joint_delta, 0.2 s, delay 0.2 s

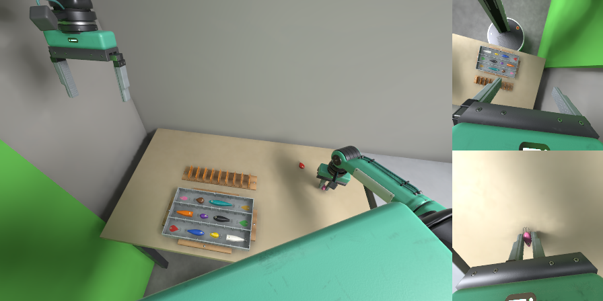R joints -9 52 -5 87 53 -75 41, 408 -575 861, -1 1 -100, 64 77 0, 17. L joints 132 15 -131 83 140 -89 22, 583 114 1380, -24 14 -96, 41 91 3, 110. Torso joints 863. Base. Head -19 50. Camera 128 -27 1648, 60 -21 -77, -32 -95 0

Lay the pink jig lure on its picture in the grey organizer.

R494508508513507492505498 B500500500
